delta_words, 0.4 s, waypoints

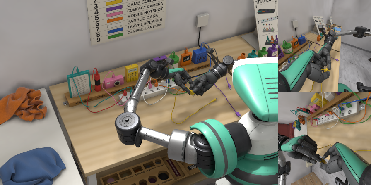R 247 1163 1286, -52 -1 -86, -58 74 34, 4, tips 16 33 124, 16 59 126, 7 45 63, -10 43 56, -22 42 51. L 231 1137 1284, 63 67 -38, -50 -1 -86, 12, tips 15 -28 125, 15 -66 125, 7 -44 74, -10 -41 66, -21 -39 59. Base. Camera 1324, 0 67 74, 100 -1 0

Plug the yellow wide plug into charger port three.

R right 0 tipaway 0 close 4t501511497i501489496m500500500r500499500l500500500 L right 3 down 16 near 2 tipaway 0 close 1t500500500i500500499m500500500r500500500l500500499 B500500500
